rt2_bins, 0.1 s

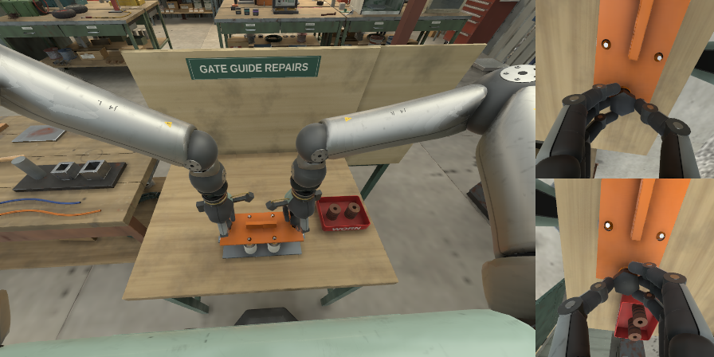R 415 -111 966, -1 1 -100, 97 25 0, 32, tips 0 -24 144, 23 14 145, 0 26 147, -23 16 146. L 415 110 967, 1 0 -100, -99 -13 -1, 31, tips 0 22 145, 23 -15 145, 0 -27 147, -23 -16 145. Base. Camera 132 -5 1521, 64 -4 -77, -6 -100 0

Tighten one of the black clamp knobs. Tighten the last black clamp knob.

0 129 128 128 128 127 129 221 128 128 129 128 128 128 128 129 128 128 127 127 129 128 128 128 128 130 222 128 128 128 128 128 128 128 127 129 128 128 128 128 128 128
